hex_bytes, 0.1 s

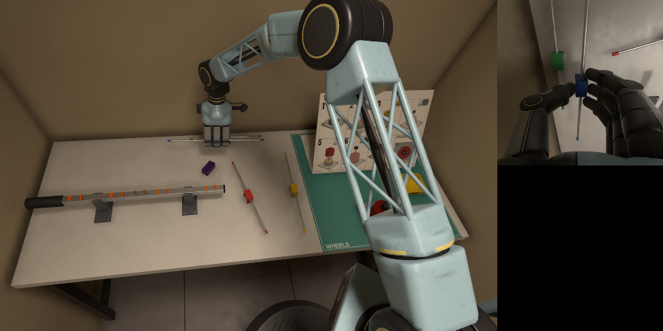R -50 846 719, -1 100 -5, 8 -5 -100, 18, tips 0 -19 175, 30 17 177, 0 22 178, -30 17 177. Base. Camera 929, 6 81 58, 100 -8 0

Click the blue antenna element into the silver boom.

71F88A7AD7FB7F08FCFBD800800800800800800800800800800800800800800800
